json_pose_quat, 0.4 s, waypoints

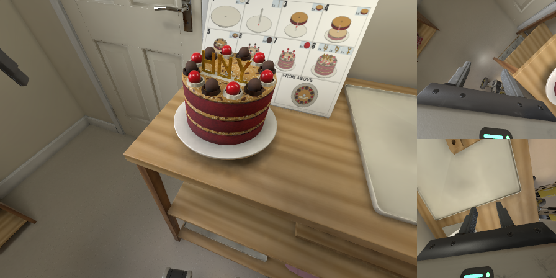R 407 -337 193, -3 -23 -97, -94 35 -5, 42. L 372 421 183, 25 7 -97, 26 -97 0, 68. Base. Camera 118 9 356, 66 8 -74, 11 -99 0
{"right": {"position": [0.407, -0.337, 0.193], "rotation": [0.079, 0.565, -0.817, 0.086], "gripper": 0.042}, "left": {"position": [0.372, 0.421, 0.183], "rotation": [0.017, -0.983, -0.130, -0.130], "gripper": 0.068}, "base": [0.000, 0.000, 0.000]}

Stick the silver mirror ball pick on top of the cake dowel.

{"right": {"position": [0.398, -0.461, 0.172], "rotation": [0.087, 0.571, -0.810, 0.105]}, "left": {"position": [0.372, 0.421, 0.182]}}
